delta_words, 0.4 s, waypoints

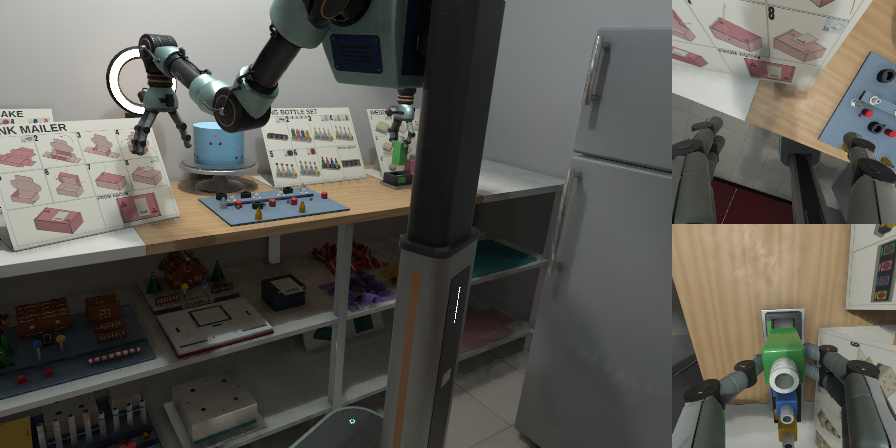R 262 301 1868, 0 100 1, -55 -1 83, 36, tips 0 -27 145, 12 26 146, -12 26 146. L -430 246 1277, 0 100 0, 59 0 81, 126, tips 0 75 145, 12 -74 147, -12 -74 147. Base. Camera 466, 2 32 95, 100 -6 0

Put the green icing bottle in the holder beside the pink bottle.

R right 1 down 5 cw 1 close 15t500525491i500479493m500481494 L right 0 B500500500
